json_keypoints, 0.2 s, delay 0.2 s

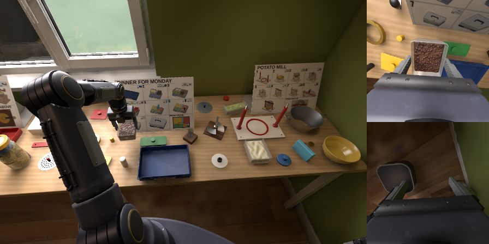R 287 -480 132, 0 0 -100, 0 -100 0, 110. L 478 485 145, 0 1 -100, 44 -90 -1, 84. Base. Head 20 48. Camera 47 27 811, 63 23 -75, 34 -94 0
{"right": {"points": [286.8, -479.9, 251.6, 286.6, -415.1, 131.5, 286.6, -545.1, 131.7]}, "left": {"points": [478.4, 484.5, 265.3, 501.4, 438.5, 145.1, 455.5, 531.9, 145.6]}, "base": [0.0, 0.0, 0.000], "head": [0.351, 0.839]}

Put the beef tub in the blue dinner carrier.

{"right": {"points": [286.6, -480.0, 251.7, 286.6, -415.1, 131.6, 286.5, -545.1, 131.8]}, "left": {"points": [481.1, 383.9, 267.0, 501.8, 341.0, 147.1, 460.9, 426.2, 146.8]}}
